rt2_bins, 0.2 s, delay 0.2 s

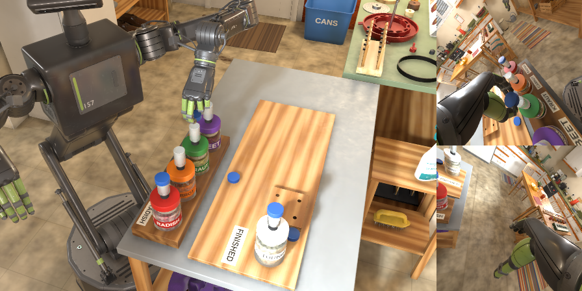R 358 -351 281, 0 0 -100, 100 0 0, 96, tips 15 -12 123, 21 106 124, 4 106 125, -13 107 122, -28 104 102. L 353 150 247, 1 1 -100, -50 87 0, 32, tips 15 -24 124, 23 -71 125, 6 -71 125, -10 -42 56, -22 -42 51. Base. Camera 1112 -414 991, -56 48 -68, 65 76 0

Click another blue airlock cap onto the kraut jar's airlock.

0 128 128 128 128 128 128 0 128 128 128 128 128 128 128 128 128 128 128 128 128 128 128 128 128 125 128 128 128 210 128 128 128 128 128 128 128 128 128 128 128 128 128 128 128 128 128 128
